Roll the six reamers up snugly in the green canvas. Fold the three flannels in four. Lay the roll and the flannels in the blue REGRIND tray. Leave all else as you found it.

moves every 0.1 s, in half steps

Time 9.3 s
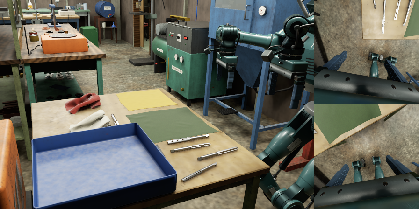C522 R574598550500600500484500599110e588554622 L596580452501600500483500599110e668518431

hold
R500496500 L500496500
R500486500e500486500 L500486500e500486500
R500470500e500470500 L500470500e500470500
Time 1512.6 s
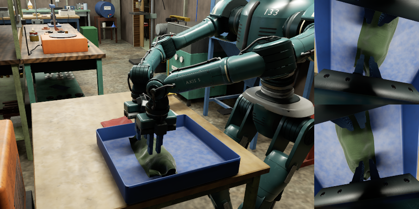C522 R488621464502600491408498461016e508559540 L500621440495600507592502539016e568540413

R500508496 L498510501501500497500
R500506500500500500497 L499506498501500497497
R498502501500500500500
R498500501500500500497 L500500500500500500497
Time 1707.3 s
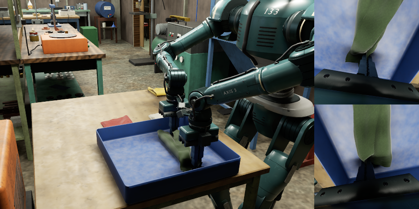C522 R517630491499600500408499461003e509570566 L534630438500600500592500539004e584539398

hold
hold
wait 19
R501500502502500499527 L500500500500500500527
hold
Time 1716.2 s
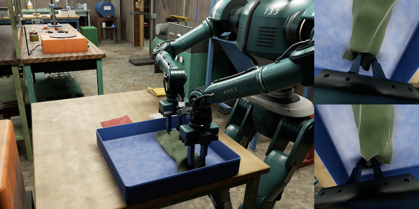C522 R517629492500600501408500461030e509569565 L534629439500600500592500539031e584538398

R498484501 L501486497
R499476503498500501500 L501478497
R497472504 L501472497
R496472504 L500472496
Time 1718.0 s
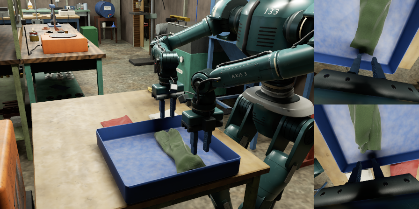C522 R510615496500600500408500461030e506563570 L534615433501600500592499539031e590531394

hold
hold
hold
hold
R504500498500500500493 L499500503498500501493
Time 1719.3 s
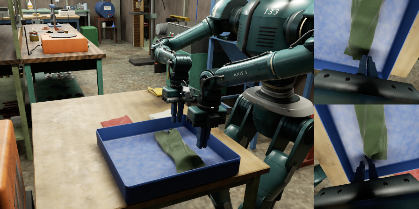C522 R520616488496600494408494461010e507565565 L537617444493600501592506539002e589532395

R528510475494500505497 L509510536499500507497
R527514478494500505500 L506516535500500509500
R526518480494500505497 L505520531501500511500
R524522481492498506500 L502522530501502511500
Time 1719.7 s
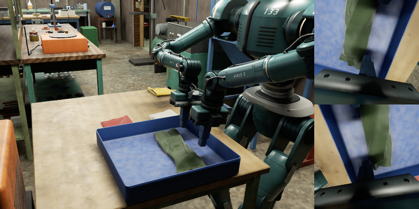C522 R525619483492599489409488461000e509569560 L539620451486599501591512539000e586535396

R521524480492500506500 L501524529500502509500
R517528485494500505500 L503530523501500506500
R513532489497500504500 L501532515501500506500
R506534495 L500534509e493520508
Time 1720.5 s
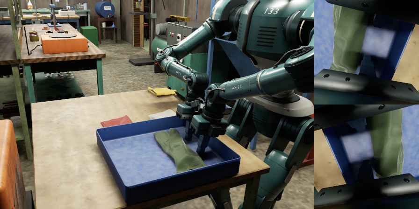C522 R529630480488598485409483462000e512574559 L539631456480598501591518538000e583542400

L500502500
R500500500
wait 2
L499500498
R497500499 L496500497
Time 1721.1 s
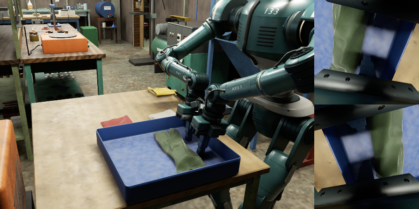C522 R529630480488598485409483462000e512574559 L539631456480598501591518538000e583543400

R491500496 L492500497
R486500494 L487498496
R483500493 L483498493
R480500492 L483500493
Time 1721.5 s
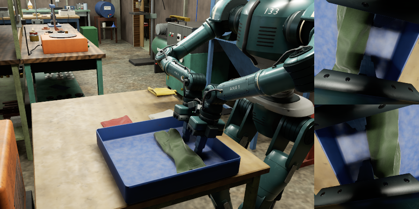C522 R526631479488598485409483462000e512573558 L536631455480598501591518538000e583542400

R480500492 L483500493
R480500492 L483500493
R480500492 L482500491
R480500492 L482500491
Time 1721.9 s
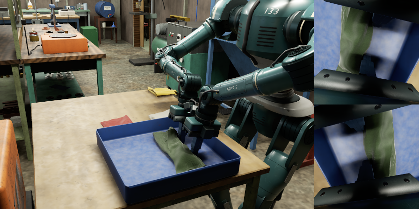C522 R522630477488598485409483462000e512573557 L532631453480598501591518538000e582542400

R480500492498500501500 L480500492
R479502493 L480500492
R479502493 L481500494
R480500492 L483500493
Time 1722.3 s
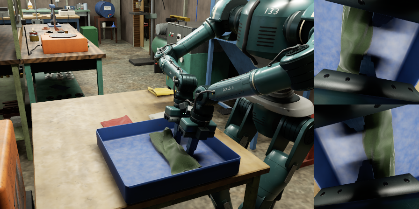C522 R518631475488598485409483462000e511572557 L528631452480598501591518538000e581542401

R480500492 L483500493
R479500490 L480500492
R479500490 L480500492
R480500492 L482500491
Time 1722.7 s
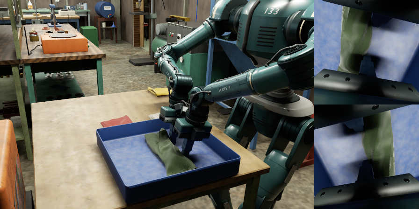C522 R514630473488598485409483462000e511571556 L525631450480598501591518538000e580542402

R480502492 L483500493
R480502492 L481500494
R481502494 L483500493
R483500493 L486502494
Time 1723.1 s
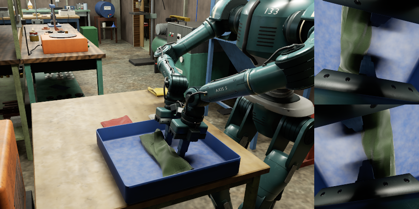C522 R510631472488598485409483462000e510570554 L521631449480598501591518538000e579542403

R488500495 L491500496
L495500498
R497500499 L496500497
hold
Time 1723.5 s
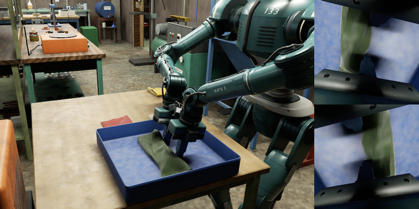C522 R509630471488598485409482462000e510570554 L520631448480598501591518538000e579542403

hold
R500502500
hold
hold
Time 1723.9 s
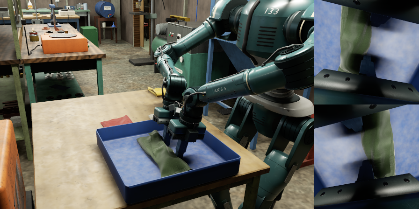C522 R509631471487598484409482462000e510570554 L520631448480598501591518538000e579542403

hold
R500500500 L501500502
R503498501 L503496501
R504492503502500499500 L505490502501498497500e497486499
R506484504 L508484503
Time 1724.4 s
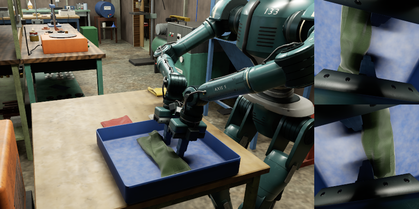C522 R509630472488598485409483462000e510570554 L521630448481598501591517539000e579541403

R506476504503498496500 L505480502503500496500
R504474503503498496500e490482498 L504476498502500495500
R500472500503500496500 L501472497502500495500
R498472501502500495500 L502472499502500495500
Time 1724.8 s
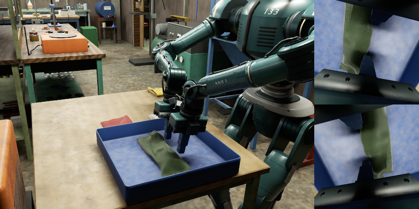C522 R510624472490599487409486461000e508567554 L522624448484599503591513539000e579538402

R501474502502500495500 L503476496502500495500
R501478502502500495500 L501478497502500495500
R500484500 L501486497
R497492499 L499492498
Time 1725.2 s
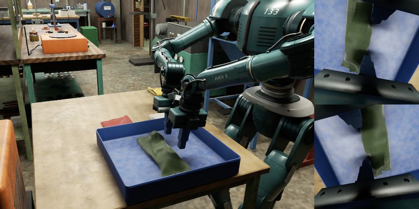C522 R510620472493599488409489461000e507565553 L522621448487599504591510539000e580535401

R500496500
hold
R500500500
hold
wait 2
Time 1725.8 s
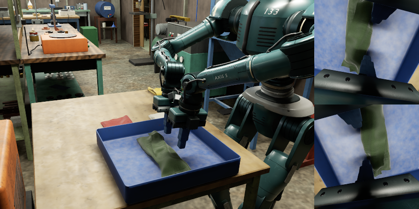C522 R510619472493599488409489461000e507565553 L522620448487599504591510539000e580535401

R500500500502500499540 L499500498500500500540
R497500499502500499540 L499500494499500498540
R489496496504500498540 L495498485500500496540
R482494496505502497539 L488496477500500496533
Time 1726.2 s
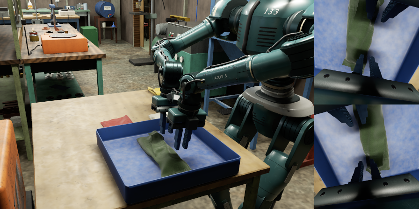C522 R508619472494599490409491461024e507564552 L521620446489599504592509539023e580535401

R478494496505502497500 L485496470499500494500
R478494496504500496500 L486496467499500494500
R478494496504500496500 L486494467497500495500
R476494496505500497500 L485496465497500495500
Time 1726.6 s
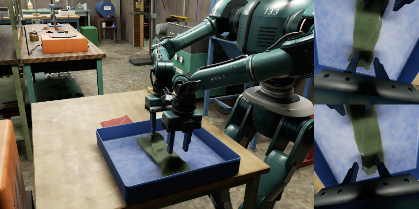C522 R504618471497600493408494461050e507563549 L518619439493600503592506539042e580535401

R475494495505500497500 L483498466499500494500
R475496495505500497500 L486502467499500494500
R474500493505502497500 L486506467497500495500
R475504495505502497500 L487510466497500495500
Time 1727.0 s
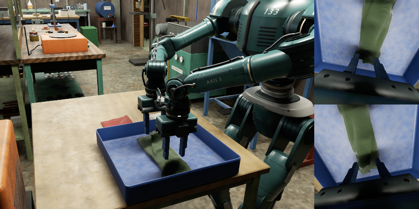C522 R498617470500600498408499461050e507561546 L515620431498600502592502539042e579536402

R477504494505500497500 L489510470497500495500
R478502496504500500500 L489510474498500496500
R485502496503500501500 L491506482
R492502497 L496504488499500498500
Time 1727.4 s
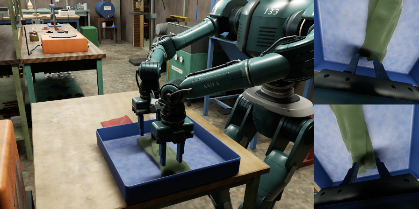C522 R494618469500600500408500461050e508560542 L513621427500600501592500539042e578538403

hold
hold
hold
L500500500498500501496
L497504499
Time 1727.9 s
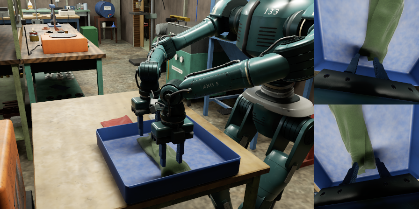C522 R494618469500600500408500461050e508560542 L513621426500600500592500539038e577538404

L496506497e496494504
L496508497e496500504
L494508496e497504504
L496512496
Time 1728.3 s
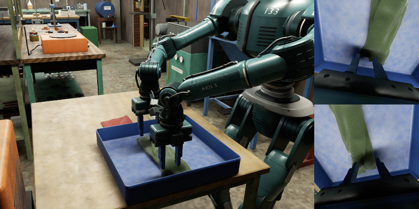C522 R494618469500600500408500461050e508560542 L512623425500600500592500539038e576538404

L496510496
L496510496
L496510496
L496510497
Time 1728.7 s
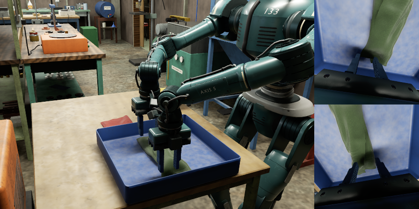C522 R494618469500600500408500461050e508559542 L511626424500600500592500539038e576540405

L497510499
L498512501
L500512500
L500512500
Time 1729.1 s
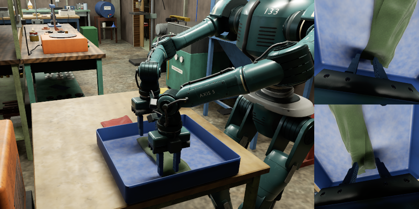C522 R494618469500600500408500461050e508559542 L511628424500600500592500539038e575541406

L500512500
L500512500
L500512500
L500510500
